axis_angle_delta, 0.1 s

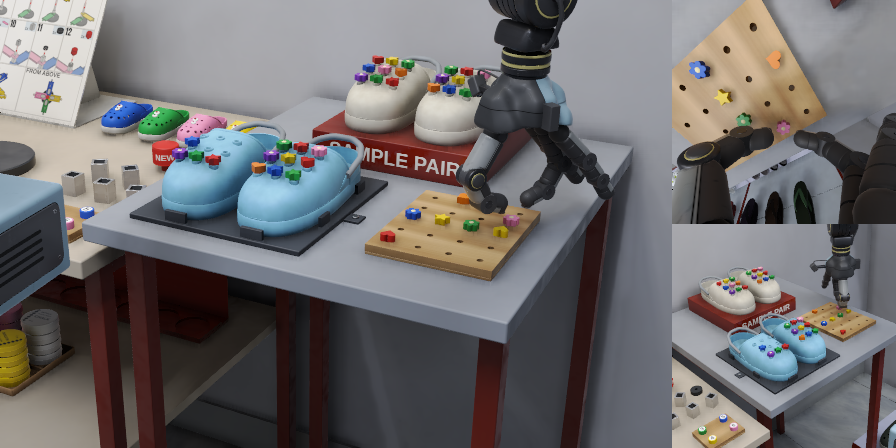R 721 -402 880, 0 0 -100, 74 -67 0, 24, tips 0 -25 158, 30 125 157, 0 22 160, -30 124 157. Camera -504 -618 1386, 86 32 -40, 36 -93 1

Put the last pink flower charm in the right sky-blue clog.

position: 0.0 0.0 -0.2; thumb: 0.0 -0.1 0.1; index: 0.0 -0.1 0.0; middle: 0.0 0.0 0.0
